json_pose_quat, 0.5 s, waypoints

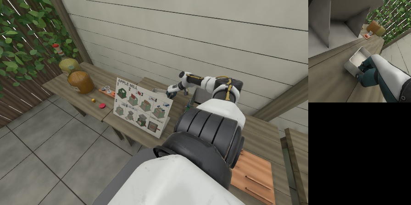R 309 -606 820, 7 1 -100, 88 46 7, 0, tips 16 42 122, 21 54 126, 2 52 124, -12 50 120, -27 50 109. Base. Head -50 51. Camera 43 -66 1495, 39 -48 -79, -77 -64 1
{"arm": {"position": [0.309, -0.606, 0.820], "rotation": [0.025, 0.517, 0.855, 0.024], "gripper": 0.000, "thumb": [0.016, 0.042, 0.122], "index": [0.021, 0.054, 0.126], "middle": [0.002, 0.052, 0.124], "ring": [-0.012, 0.050, 0.120], "little": [-0.027, 0.050, 0.109]}, "base": [0.000, 0.000, 0.000], "head": [-0.880, 0.895]}

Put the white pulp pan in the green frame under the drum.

{"arm": {"position": [0.310, -0.607, 0.837], "rotation": [0.058, 0.515, 0.853, 0.068], "thumb": [0.020, 0.077, 0.101], "index": [0.019, 0.027, 0.111], "middle": [0.005, 0.042, 0.118], "ring": [-0.012, 0.047, 0.118], "little": [-0.027, 0.049, 0.108]}, "head": [-0.878, 0.894]}
